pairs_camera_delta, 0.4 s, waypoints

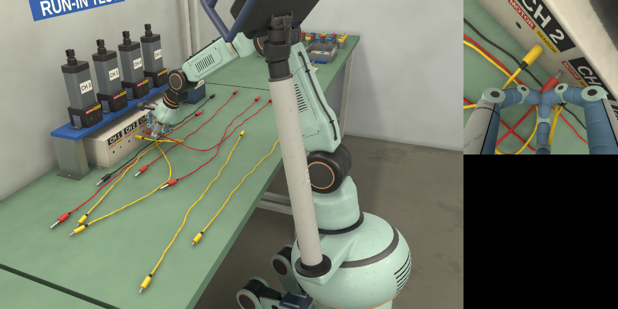R -270 -70 1380, -47 65 59, 15 -60 78, 1, tips 0 -6 133, 9 4 127, -4 8 134. Base. Camera 631, -3 -88 -48

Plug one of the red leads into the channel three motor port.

position x=-19 y=-3 z=+7 rotation rx=+1.6 ry=-1.8 rz=+3.2 grip=-1 thumb thumb_x=+0 thumb_y=+13 thumb_z=-10 index index_x=-9 index_y=-4 index_z=-6 middle middle_x=+17 middle_y=-16 middle_z=-18
